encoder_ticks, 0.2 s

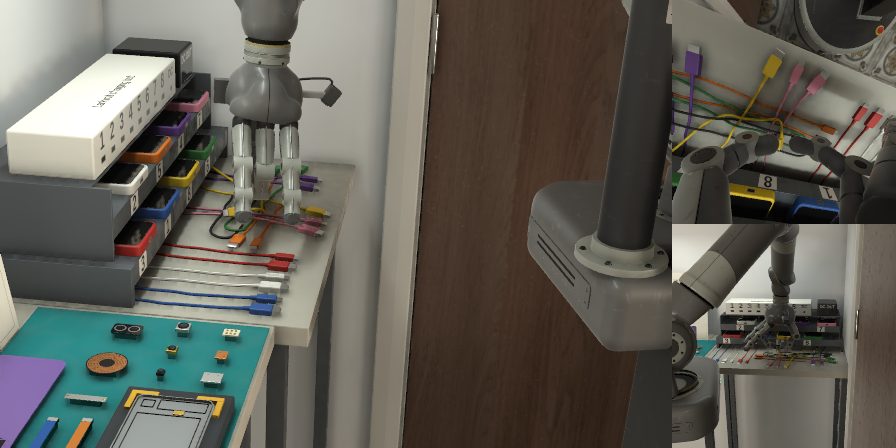R joints -18 43 49 99 -50 62 -118, 377 472 894, -5 7 -100, -100 -1 5, 11, tips 0 -18 158, 30 125 157, 0 16 160, -30 125 157. Torso joints 708. Base. Camera -944 607 1415, 90 -17 -39, -17 -99 4
1840,2532,2606,3173,1475,2757,705,11,0,-18,158,30,125,157,0,16,160,-30,125,157,708,0,0,2048

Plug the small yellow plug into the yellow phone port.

1837,2544,2602,3169,1476,2752,711,11,0,-19,158,30,125,156,0,16,160,-30,125,157,708,0,0,2048
